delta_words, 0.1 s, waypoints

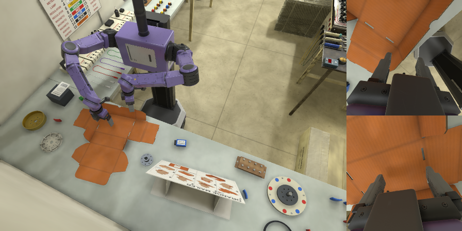R -468 1052 610, 1 100 -5, -93 3 37, 94. L -292 988 680, -8 99 -7, -19 5 98, 57. Base. Camera 1105, -3 85 52, 100 3 0

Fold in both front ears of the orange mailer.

R left 10 up 38 away 7 tipnear 2 cw 5 tipright 1 close 38 L right 14 up 1 near 3 ccw 23 tipleft 4 B500500501
